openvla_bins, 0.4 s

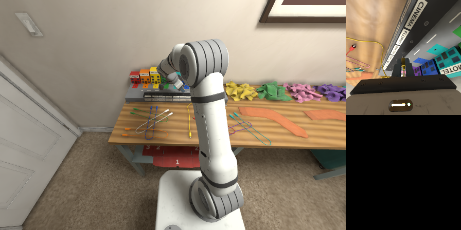R 65 -173 794, 49 33 81, -49 -66 57, 10. Base. Camera 578, 0 -65 -76

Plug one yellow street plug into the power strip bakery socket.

128 135 137 128 128 128 1 128 128 128
